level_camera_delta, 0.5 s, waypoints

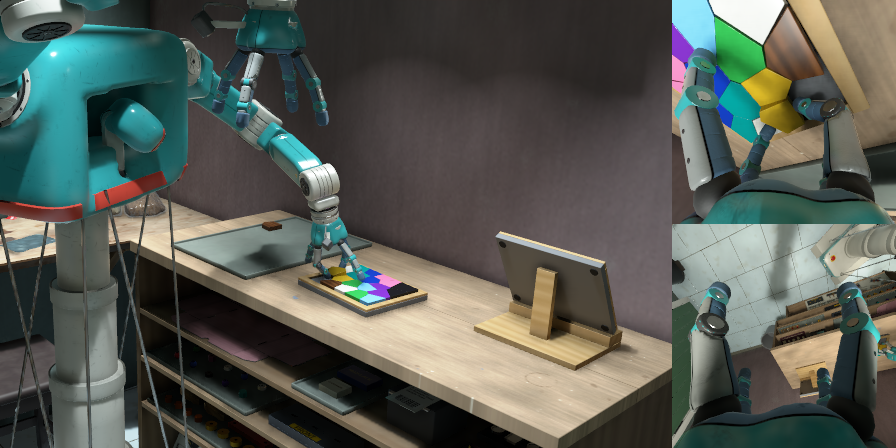R -77 172 1080, 0 100 0, 36 0 93, 126, tips 0 -73 123, 72 0 123, 0 72 123, -72 0 123. L 27 641 1815, 20 97 14, -68 24 -70, 31, tips 0 22 124, 83 0 118, 0 -23 124, -84 0 117. Base. Camera 676, 1 28 96, 100 -5 0

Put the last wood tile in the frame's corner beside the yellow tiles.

R500500500 L493476519496481498526t500513500i511500493m500486500r491500494 B500500500
